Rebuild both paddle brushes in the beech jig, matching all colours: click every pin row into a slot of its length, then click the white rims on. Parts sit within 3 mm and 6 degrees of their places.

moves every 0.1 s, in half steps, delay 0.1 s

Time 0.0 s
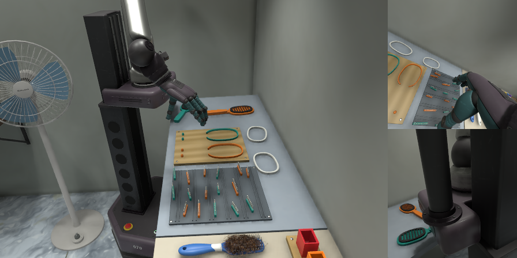C530 R487606450500600500596500473096t515488623i521606624m504606625r487607622l472604602e443502523

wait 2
Ri501500500r500489501l500498501
Ri502500500m501500500r500458494l502476507
Rm502500500r502436467l506446496
Rm502500500r503447447l507438468
Ri501500500r502475452l504460454
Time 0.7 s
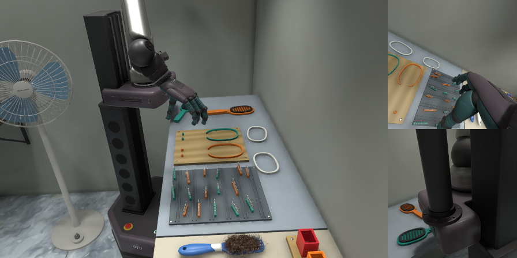C530 R487606450500600500596500473096t515488623i523605624m505606625r488565615l474579609e443502523

hold
Rl501500485
R500500502r500500498l501500497
Rr500500499l501500498 B500496500
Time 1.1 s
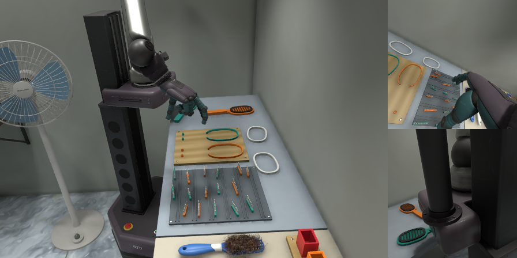C530 R487606450500600500596500473096t515488623i524605624m506606625r490540568l478539564e443502523

B500486500
Rl500500498 B500472500
R497500494l500500498 B500458500
B500447500
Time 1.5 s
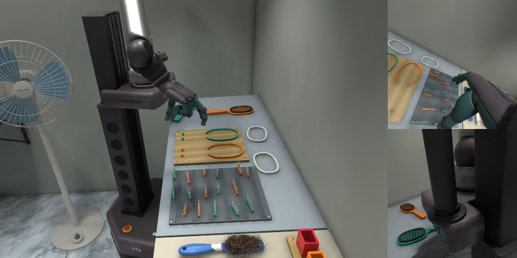C530 R485606446500600500596500473096t515488623i524605624m506606625r490540567l479539562e441502518

B500440499
B500437499
B500438500
B500442500
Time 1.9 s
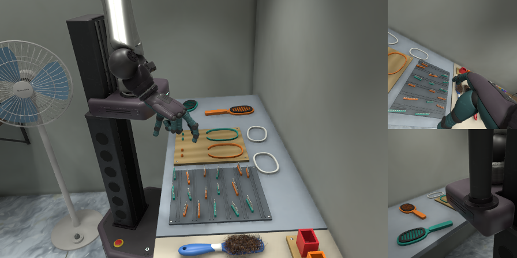C530 R478606421500600500596500473096t515488623i524605624m506606625r490540566l478539560e435502494

B500449500
B500459500
B500471500
B500485500
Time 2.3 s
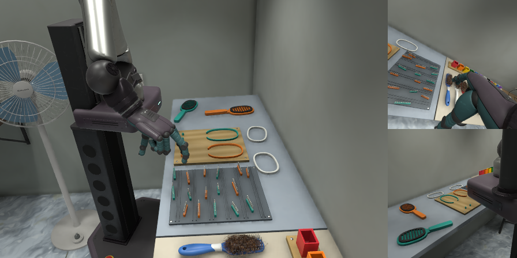C530 R472606400500600500596500473096t515488623i524605624m506606625r490540566l478539560e429502473

hold
hold
hold
hold
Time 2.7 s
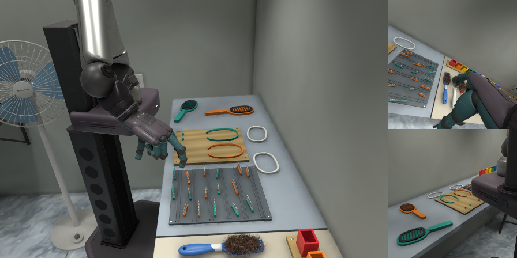C530 R471606397500600500596500473096t515488623i524605624m506606625r490540566l478539560e428502470

hold
hold
hold
R501500504t500501500i500499500m500499500
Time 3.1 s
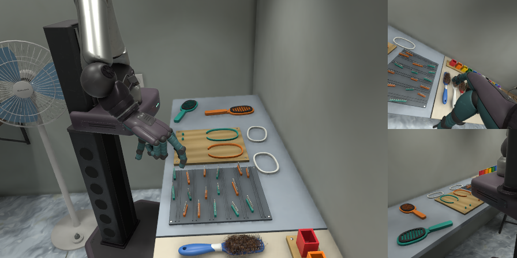C530 R471606396500600500596500473096t515488623i524605624m506606625r490540566l478539560e428502469

R512504520500494500500t500512501i500485501m500488500
R525510542500486500500
R541516572500476500500t500514501i500487500m500488500
R554522594500468500500t500511500i500489500m500488500
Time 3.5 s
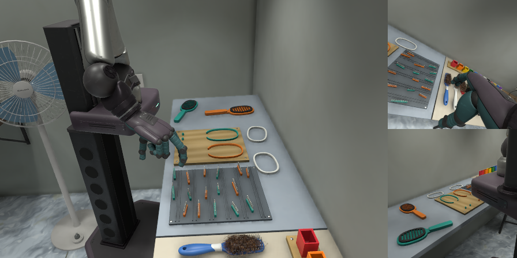C530 R473607399500600500597500476083t515497624i524593626m506597625r490540566l478539560e428502470

R564526611500462500500t500512500i500488500m500488500
R568528616500460500500t500513500i500488500m500488500
R570528618500460500500t500511500i500495500m500489500
R567528620500460500500t500504500i500496500m500495500
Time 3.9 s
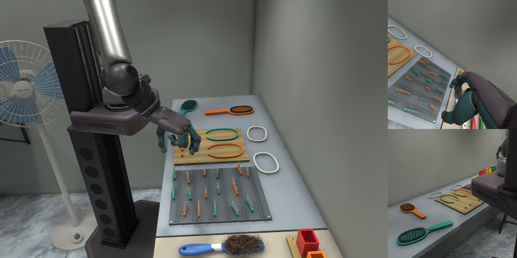C530 R483611416500600500600500496056t515511624i524580625m506583625r490540566l478539560e429501474

R565530621500458500500t500502500m500495500
R563530621500458500500t500503500i500497500r500500499l501500499
R561530623500460498500t501522496i499489498m500489497r500500497l501500498
R561528623500460498500t500508499i500495499m500496499r500500499l500500499
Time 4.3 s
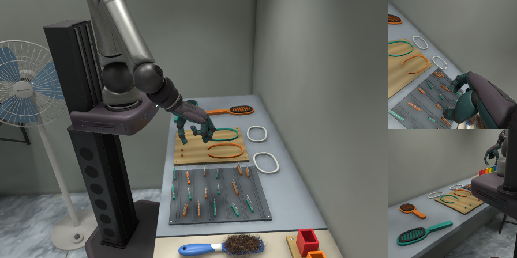C530 R494616436499600500598501520044t515516624i524576625m506576625r490540566l478539560e431501475

R557528624502460498500t500497500i500502500m500502500r500500501
R554530626502460500500l500500501
R552530628502460500500
R548530627500460500500
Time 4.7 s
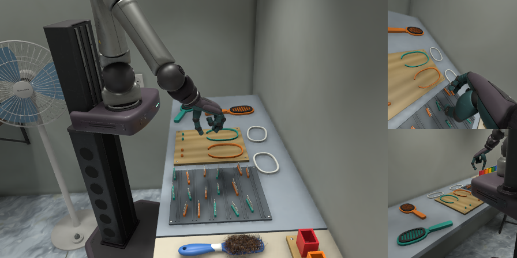C530 R504621454500600500592500539034t515523624i523572625m506573625r490540566l478539559e435502473

R546528629500460498500
R542528628500460498500
R540528630500460498500
R537530632500460500500
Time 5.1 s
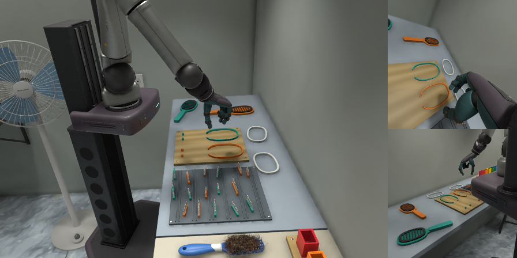C530 R513626479500600500578500562042t515518624i523575625m506576625r490540566l478539560e442504469

R533530633500460500500
R529530633500458500500
R525528634502460498500
R523528634502460498500
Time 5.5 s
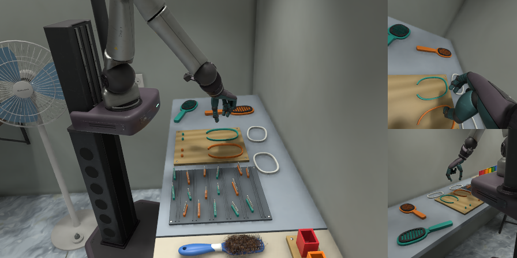C530 R519632501499600499561501579042t515518624i523575625m506576625r490540566l478539560e455508467

R521528636502460498500
R517528635500460498500
R515528635500460500500
R513528635500460500500
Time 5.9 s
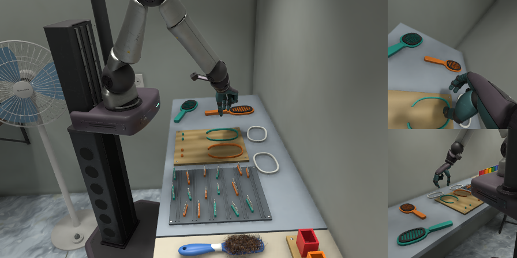C530 R523637524500600500541500591042t515518624i523575625m506576625r490540566l478539560e470515470

R511528636500460500500e581540577
R509530636500460498500e574542584
R507530636502460498500e569546590
R507532632502460498500e563550589
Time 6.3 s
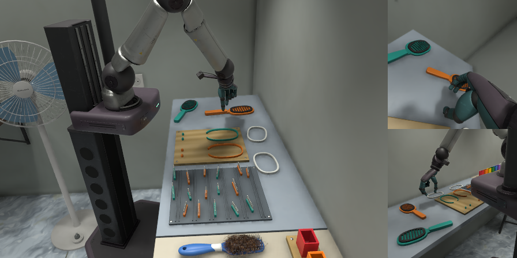C530 R526642547499600499518501598042t515518624i523575625m506576625r490540566l478539560e484521482

R505534620502462500500e556554584
R503538603500468500500e549554575
R501540571500478500500e539548553
R501538542
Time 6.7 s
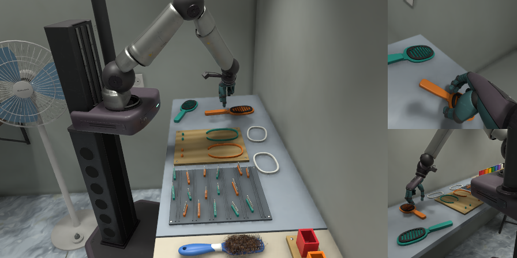C530 R527648568499600500496500600042t515518624i523575625m506576625r490540566l478539560e494530497

R500526516
hold
R498502500
hold
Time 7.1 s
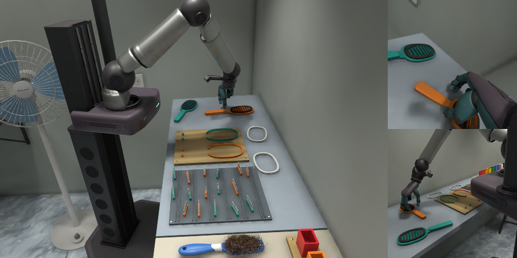C530 R527653573499600500491500600042t515518624i523575625m506576625r490540566l478539560e498535501

hold
hold
hold
R496496498
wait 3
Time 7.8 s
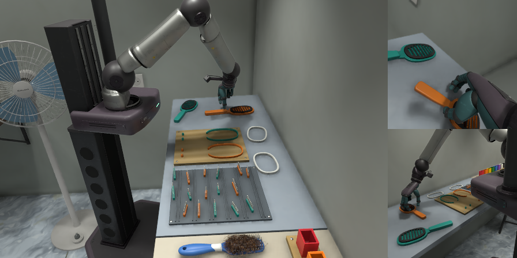C530 R527653573500600500491500600042t515518624i523575625m506576625r490540566l478539560e498535501

R501504496500500498500
R503512494
R503522494
R502530496
R500532498
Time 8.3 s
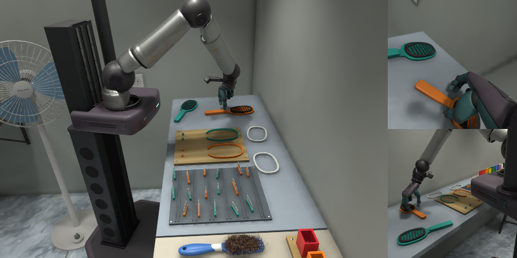C530 R528655573500600500491500600042t515518624i523575625m506576625r490540566l478539560e499536500

R498532498
R498526498
R498518498
hold
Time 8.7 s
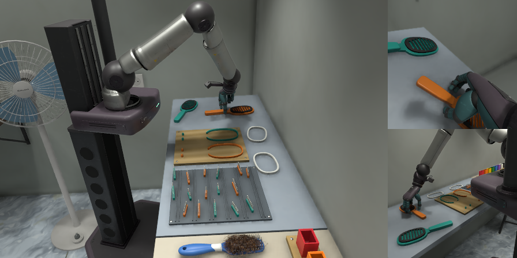C530 R528661573500600500491500600042t515518624i523575625m506576625r490540566l478539560e501540500

R498502500
hold
Rt500505500i500496500m500496500
hold
Rt500505500i500496500m500496500
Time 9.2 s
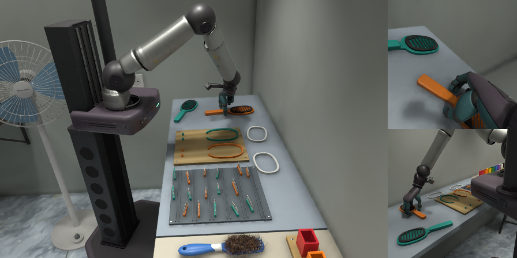C530 R528662573500600500491500600041t515519624i523575625m506575625r490540566l478539560e502541500

Rt500504500i500496500m500496500
Rt500503500i500496500m500496500
Rt500503500i500496500m500496500
Rt500503500i500496500m500496500
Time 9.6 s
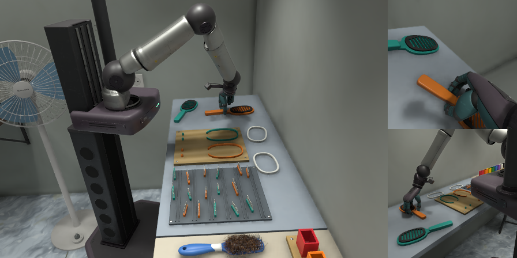C530 R528662573500600500491500600030t515524624i523569625m506570625r490540566l478539560e502541500

Rt500504500i500496500m500496500
Ri500496500m500496500
Rt500504500i500496500m500496500
Rt500499500i500501500m500496500
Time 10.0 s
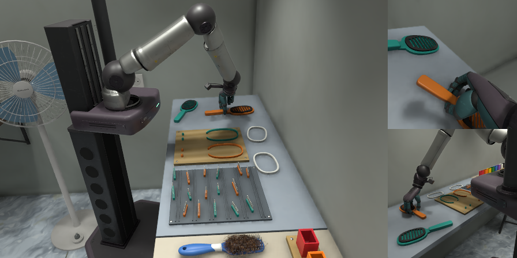C530 R528662573500600500491500600022t515527624i523565625m506565625r490540566l478539560e502541500

Rt500501500i500499500m501500500
Rt500509498i500496499m500497499r500500499l500500499
Rt501518495i499491498m500494497r500500497l501500497
Rt502523493i499489497m499491496
Rt502521493r500500497
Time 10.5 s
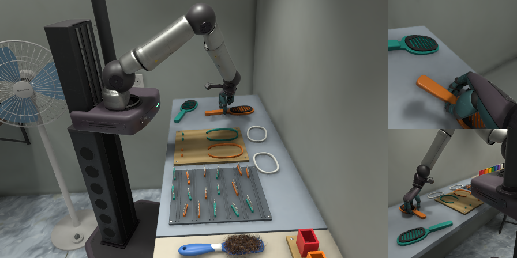C530 R528662573500600500491500600019t515529624i524564625m506563625r490540565l479539558e502541500

Rt502521493i498489496m499490496r500500497l501501497
Rm500490496
Rr500500497
Rr500500497l500500498
hold
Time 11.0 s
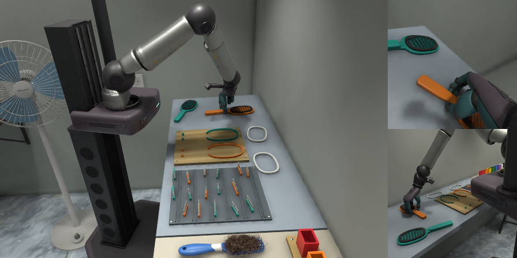C530 R528662573500600500491500600018t515530624i523563625m506563625r490540561l479540555e502542500

Rr500501497l500500498
R498494498
R496476498
R497454496t503521493r500501499l500501499
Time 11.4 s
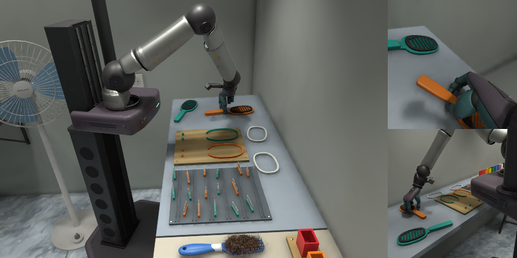C530 R528662573500600500491500600018t515530624i523563625m507563625r490540558l479540552e502541500

R492424485
R486408468
R476416434500502500500i499489497r500501499l500501499
R468440405e443438438
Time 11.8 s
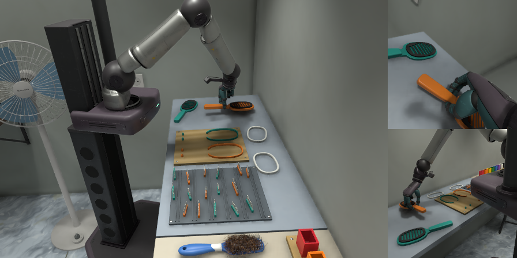C530 R527654571500600500491500600018t515530624i523564625m507563625r490541557l478541552e497533498

R461468382500504500500e449452425
R458486374500504500500r499501499
R454496371
R454500371500504502500
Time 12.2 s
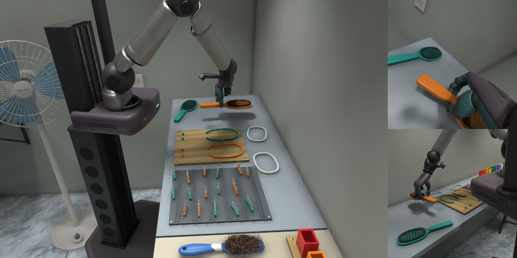C530 R522644553501600500493500600018t516530624i524564625m507563625r490542556l478542551e488524486

R454500371
R456500371500504500500
R456500371e446482437
R456500371500504500500
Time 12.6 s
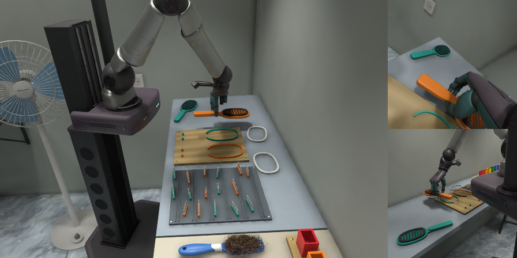C530 R514644531500600500496500600018t516530624i524564625m507563625r490543556l478542551e480521471

R456500371
R456500371498504500500
R454502371498504500500
R456504375
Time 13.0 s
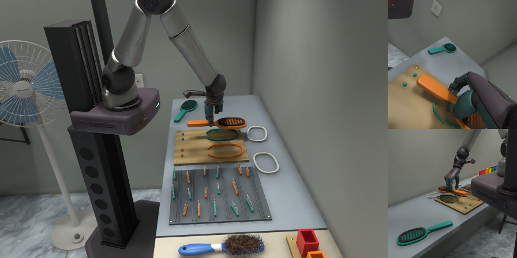C530 R507645510501600500498500600018t516530624i524564625m507563625r490543556l478542551e470518462

R458506386500504502500
R464510401e470502470
R473516426e485508476
R484518452
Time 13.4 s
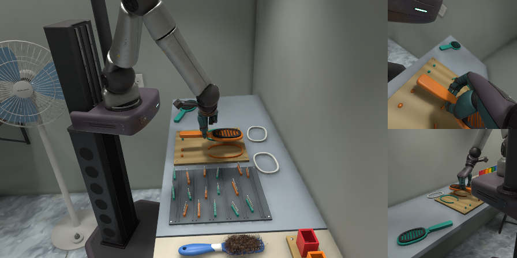C530 R500646490500600500500500600018t516530624i524564625m507563625r490543556l478542551e462518454

R491514475
hold
hold
hold
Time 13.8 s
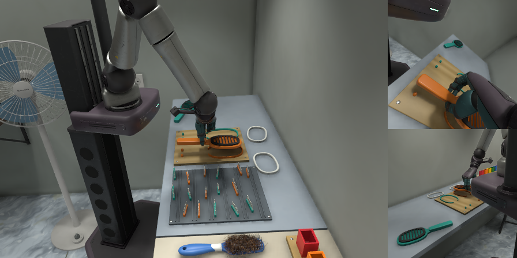C530 R498648483500600500500500600018t516530624i524564625m507563625r490543556l478542551e461519452

R498500502
hold
R498508502
R500524502500502498500
R500538502500504498500
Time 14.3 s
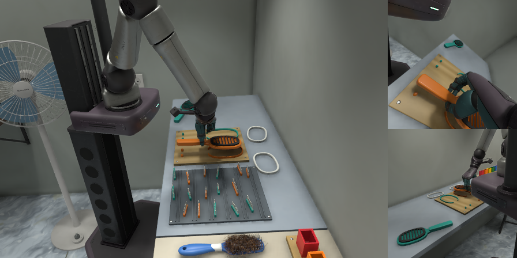C530 R498649484500600500500500600018t516530624i524564625m507563625r490543556l478542551e462519451

R500542500
R498536500
R498528500
R498522500
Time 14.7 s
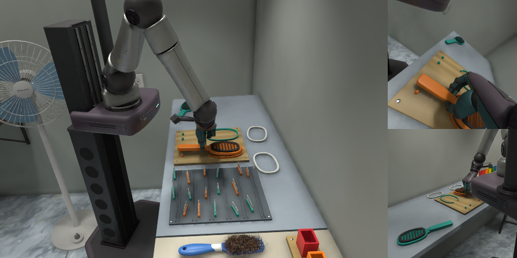C530 R499656484500600500502500600018t516530624i524564625m507563625r490543556l478542551e465525447

R500518502
R498514502
hold
hold
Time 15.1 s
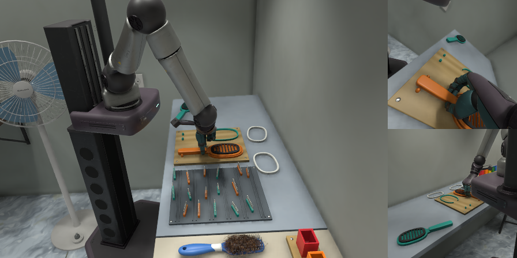C530 R499659484500600500502500600018t516529624i524563625m507563625r490543556l478542551e467527445

hold
Rt502511497i499494498m499495498
R498498500t500501500i500500501m500499500
Rt500498500i500502500m500502500
R500494500t500496500i500504500m500504500
R498476502t500490500i500511499m500511500r500499502l500499501
R497456506500498500500t500489500i500512500m500512500r500498506l501497503
R490444531500486500500t500493500i500508500m500509500r500499504l500499504
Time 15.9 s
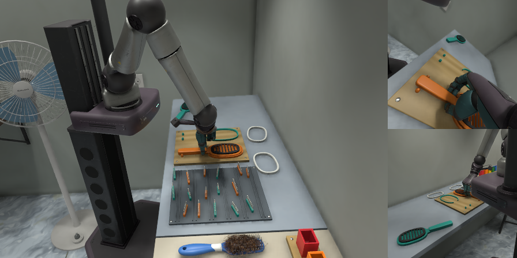C530 R499659484500600500502500600025t515526624i524566626m506566625r490543556l478542551e466527446

R484444558500472500500m500503500r500499503l501499503
R479458588500462500500r500499505l501500506e514466562
R475474604500458500500r500499505
R473486614500456500500
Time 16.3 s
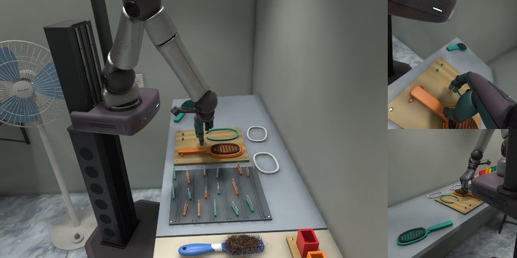C530 R497649491500600500489500599043t515517624i524576625m506576625r490540561l478540555e464520453

R471494615500456500500r500500502
R471498615500456500500
R471500615500456500500
R471498615500456500500
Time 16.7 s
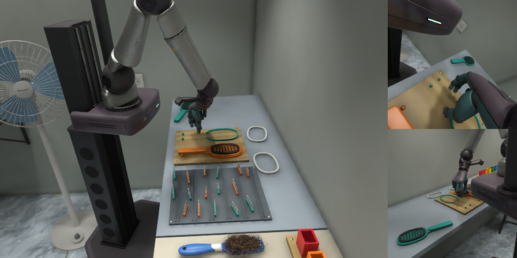C530 R493648511500600500464500593043t515517624i524576625m506576625r490540566l479539559e471519463

R471498613500456500500
R471498613502456500500
R471500613502456500500e550516583
R473500616502456500500e547518589
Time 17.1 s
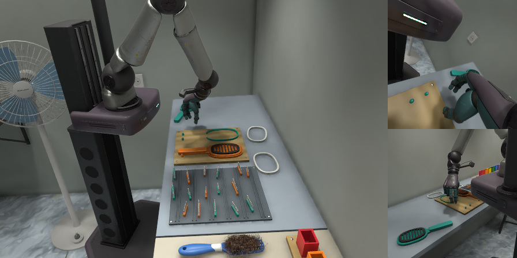C530 R488648530500600499441501581043t515517624i524576625m506576625r490540566l479540559e480520474

R471500615500456500500
R471498613500456500500
R471498613500456500500
R471500613500456500500
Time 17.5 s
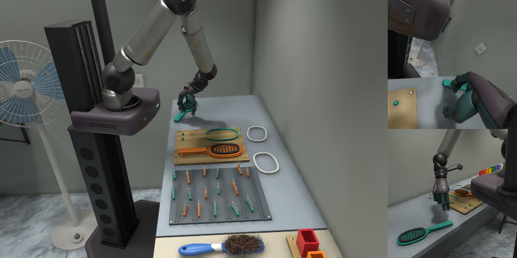C530 R484648547500600500425500566043t515517624i524576625m506576625r490540566l479540559e488524490

R472502611502458500500
R475510604502462500500
R476516590502470500500
R484524564500480498500
